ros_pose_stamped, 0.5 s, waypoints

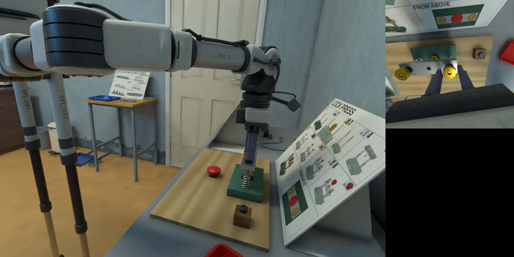R 794 249 141, 0 0 -100, 32 -95 0, 36. Base. Camera 901 -260 352, -46 84 -29, 87 49 4
pose: {position: {x: 0.7939, y: 0.2485, z: 0.1415}, orientation: {x: 0.987, y: 0.162, z: -0.002, w: 0.002}}
gripper: {position: 0.0364}
base: {forward: 0.0000, left: 0.0000, turn_left: 0.000}

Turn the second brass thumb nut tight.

pose: {position: {x: 0.7945, y: 0.2485, z: 0.1419}, orientation: {x: 0.929, y: 0.370, z: -0.002, w: 0.002}}
gripper: {position: 0.0215}
base: {forward: 0.0003, left: 0.0002, turn_left: 0.000}
